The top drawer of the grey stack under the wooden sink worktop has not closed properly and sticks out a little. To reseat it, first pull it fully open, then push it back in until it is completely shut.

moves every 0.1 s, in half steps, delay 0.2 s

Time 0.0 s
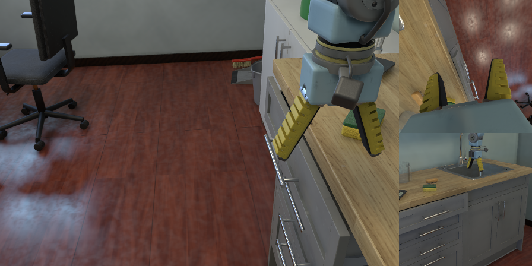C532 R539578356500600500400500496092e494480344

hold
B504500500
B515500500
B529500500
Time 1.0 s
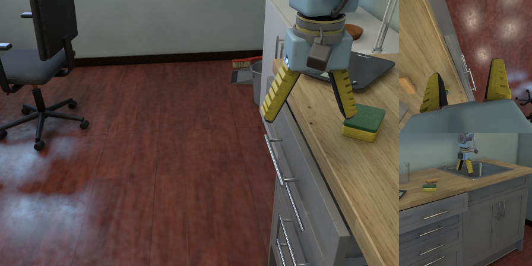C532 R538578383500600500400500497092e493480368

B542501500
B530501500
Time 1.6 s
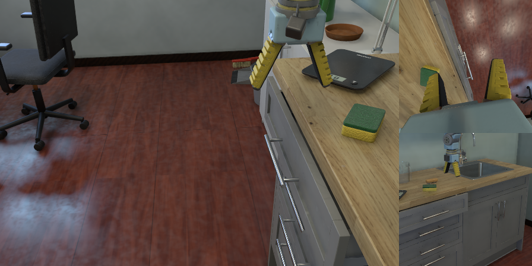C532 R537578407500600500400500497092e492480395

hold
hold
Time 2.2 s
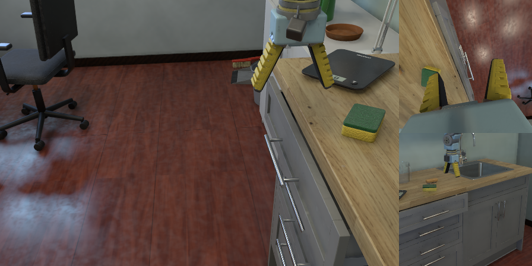C532 R538579408501600498400501498089e492481396

R517546553481506480494e472562577
R517550556477504475500e469572579
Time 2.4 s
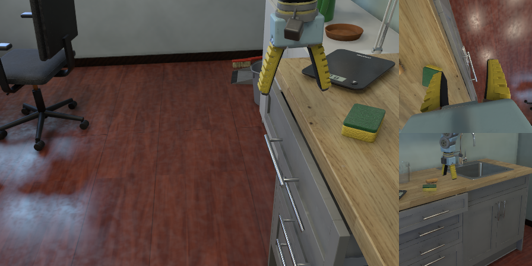C532 R540584413508599491400508500082e490487405

R516550554479502471495e459578573
R509546549482502468500e451578563
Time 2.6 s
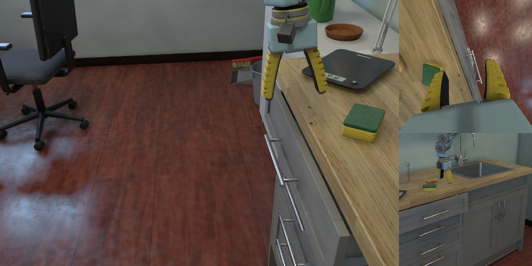C532 R542589420516597482401516500077e487495414

R501546546486500467494e441578548
R493542539494498464500e425572535
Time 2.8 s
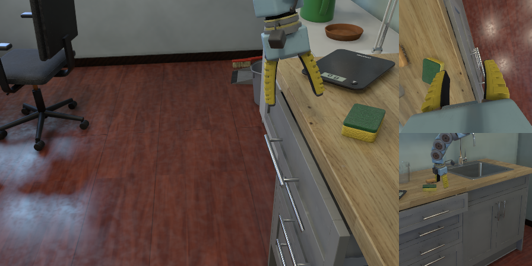C532 R543595425526593474404527500072e482504421

R486536527501494463494e418556523
R477532516508490465500e415540510
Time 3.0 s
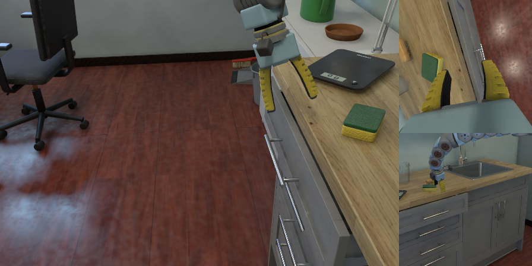C532 R543598428534590472407535499067e479508423

R473530504510488468494e419530499
R467524501512486470500e419526489
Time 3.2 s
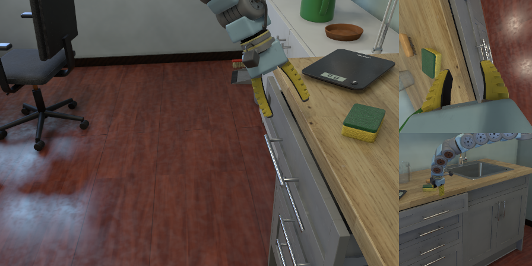C532 R541602431546585474412547497062e471515426

R467520498513486474500e424528482
R479510499509490485500e459510487
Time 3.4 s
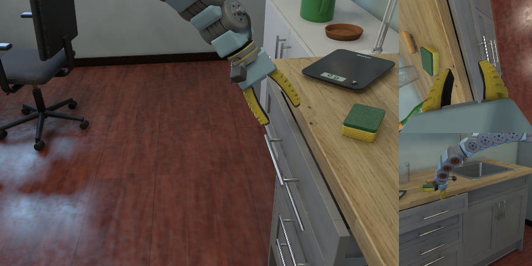C532 R538606431557580479418557495056e462518426

Re496490498
Re511482504
